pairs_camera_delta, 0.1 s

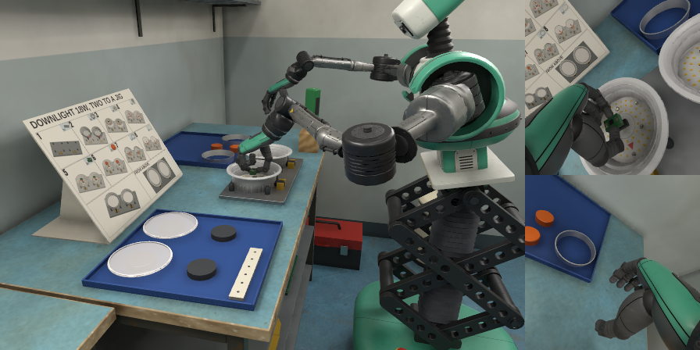R 54 -248 1550, -1 93 37, -91 -16 38, 64, tips 15 7 124, 21 86 125, 4 87 125, -13 87 121, -27 89 109. L -26 -3 1118, 0 93 37, 97 9 -24, 6, tips 18 -32 106, 18 -61 108, 6 -46 62, -10 -43 56, -22 -41 51. Base. Camera 1229, 0 -93 -36

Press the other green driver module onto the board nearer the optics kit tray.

R: rotation rx=-0.1 ry=-0.1 rz=-0.2 grip=-1 thumb thumb_x=+0 thumb_y=+0 thumb_z=+0 index index_x=+0 index_y=+0 index_z=+0 middle middle_x=+0 middle_y=+0 middle_z=+0 ring ring_x=+0 ring_y=-1 ring_z=+0 little little_x=+0 little_y=+0 little_z=+0 | L: position x=+2 y=+8 z=+7 rotation rx=+0.4 ry=+0.1 rz=+0.5 grip=-6 thumb thumb_x=+0 thumb_y=-5 thumb_z=-2 index index_x=+1 index_y=+7 index_z=-3 middle middle_x=+0 middle_y=+0 middle_z=+0 ring ring_x=+0 ring_y=+0 ring_z=+0 little little_x=+0 little_y=+0 little_z=+0 | base forward=+0 left=+0 turn_left=+0.0
